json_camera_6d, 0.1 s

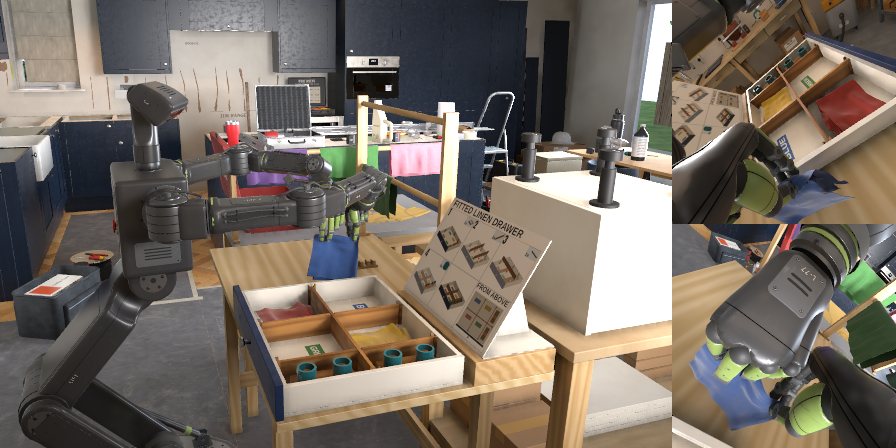R 52 36 1781, -1 95 30, -31 -29 90, 0, tips 17 33 124, 24 47 125, 6 46 125, -10 43 56, -22 42 51. L -33 42 1756, 0 97 26, -32 -25 91, 0, tips 14 -30 124, 24 -44 124, 5 -45 124, -10 -43 56, -22 -42 51. Base. Camera 717, 0 -96 -28
{"right": {"position": [0.052, 0.036, 1.781], "rotation": [-0.950, 0.084, -0.302, -0.313, -0.288, 0.905], "gripper": 0.000, "thumb": [0.017, 0.033, 0.124], "index": [0.024, 0.047, 0.125], "middle": [0.006, 0.046, 0.125], "ring": [-0.010, 0.043, 0.056], "little": [-0.022, 0.042, 0.051]}, "left": {"position": [-0.033, 0.042, 1.756], "rotation": [-0.947, 0.086, -0.310, -0.322, -0.248, 0.914], "gripper": 0.000, "thumb": [0.014, -0.030, 0.124], "index": [0.024, -0.044, 0.124], "middle": [0.005, -0.045, 0.124], "ring": [-0.010, -0.043, 0.056], "little": [-0.022, -0.042, 0.051]}, "base": [0.000, 0.000, 0.000]}

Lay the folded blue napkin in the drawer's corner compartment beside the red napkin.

{"right": {"position": [0.062, 0.043, 1.768], "rotation": [-0.950, 0.084, -0.302, -0.313, -0.287, 0.905], "gripper": 0.000, "thumb": [0.017, 0.053, 0.117], "index": [0.020, 0.037, 0.121], "middle": [0.005, 0.037, 0.120], "ring": [-0.010, 0.043, 0.056], "little": [-0.022, 0.042, 0.051]}, "left": {"position": [-0.024, 0.050, 1.743], "rotation": [-0.947, 0.087, -0.310, -0.322, -0.247, 0.914], "gripper": 0.000, "thumb": [0.016, -0.047, 0.118], "index": [0.020, -0.038, 0.121], "middle": [0.005, -0.038, 0.120], "ring": [-0.010, -0.043, 0.056], "little": [-0.021, -0.041, 0.052]}, "base": [0.000, 0.000, 0.000]}
